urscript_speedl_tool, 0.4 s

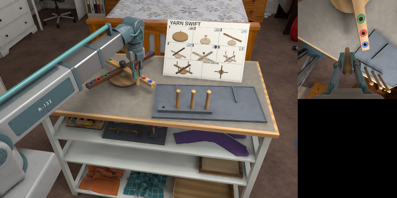R -79 627 971, 0 100 -1, 87 0 49, 15. Base. Camera 778, -2 62 78, 100 4 0

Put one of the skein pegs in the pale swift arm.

speedl(in_tool([0.222, -0.058, -0.030, 0.00, 0.00, 0.00]), a=5)
rq_move(254)
set_base([0.000, 0.000, 0.000])
